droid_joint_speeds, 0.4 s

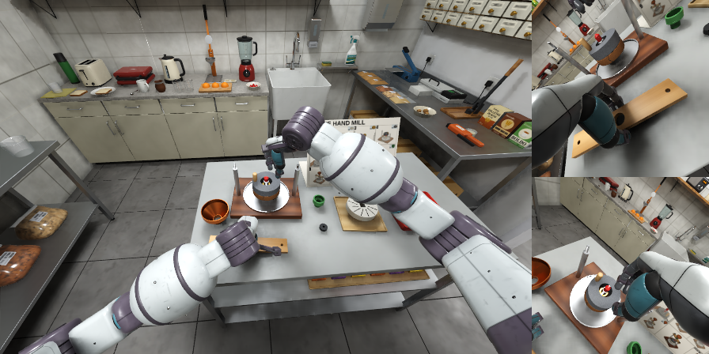R joints 61 32 -51 113 38 -87 40, 666 -30 210, -1 0 -100, 95 32 -1, 29, tips 21 34 153, 34 82 155, 9 83 154. L joints 27 32 -51 129 1 -95 55, 478 66 21, -1 8 -100, -100 0 1, 46, tips 21 -23 153, 34 -89 154, 9 -90 154. Torso joints 554. Base. Head 1 44. Camera 130 1 688, 72 1 -69, 1 -100 0

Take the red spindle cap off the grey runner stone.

[0.03, -0.18, -0.11, -0.29, -0.16, 0.13, 0.04, 0.76, 0.000, 0.000, 0.000, 0.000, 0.000, 0.000, 0.000, 0.000, 0.000, 0.01, 0.00, 0.00, 0.01, 0.00, -0.01, 0.00, 0.74, 0.000, 0.000, 0.000, 0.000, 0.000, 0.000, 0.000, 0.000, 0.000, -0.003, 0.000, 0.000, 0.000, 0.00, 0.00]
